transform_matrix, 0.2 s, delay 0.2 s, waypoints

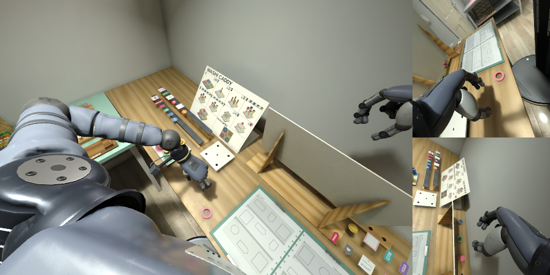R 530 -171 442, 0 0 -100, 82 57 0, 35, tips 15 22 124, 24 72 125, 7 71 125, -10 40 66, -22 39 60. L 314 200 107, 0 0 -100, 3 100 0, 53, tips 15 -13 124, 24 -81 126, 6 -81 126, -10 -41 66, -21 -40 59. Base. Head 30 52. Camera 115 38 727, 53 31 -79, 50 -87 0
right matrix: -0.572 0.820 0.004 0.530 0.820 0.572 -0.004 -0.171 -0.006 0.001 -1.000 0.442; gripper: 0.035; thumb: 0.015 0.022 0.124; index: 0.024 0.072 0.125; middle: 0.007 0.071 0.125; ring: -0.010 0.040 0.066; little: -0.022 0.039 0.060
left matrix: -0.999 0.032 0.003 0.314 0.032 0.999 0.001 0.200 -0.003 0.001 -1.000 0.107; gripper: 0.053; thumb: 0.015 -0.013 0.124; index: 0.024 -0.081 0.126; middle: 0.006 -0.081 0.126; ring: -0.010 -0.041 0.066; little: -0.021 -0.040 0.059
base: 0.000 0.000 0.000
head: 0.525 0.909

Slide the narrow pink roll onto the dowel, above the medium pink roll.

right matrix: -0.572 0.820 0.004 0.529 0.820 0.572 -0.004 -0.171 -0.005 0.001 -1.000 0.441; gripper: 0.034; little: -0.021 0.039 0.059
left matrix: -0.804 0.595 0.004 0.264 0.595 0.804 -0.001 0.135 -0.004 0.001 -1.000 0.099; ring: -0.010 -0.041 0.065; little: -0.021 -0.040 0.060
base: 0.000 0.000 -0.001
head: 0.523 0.909
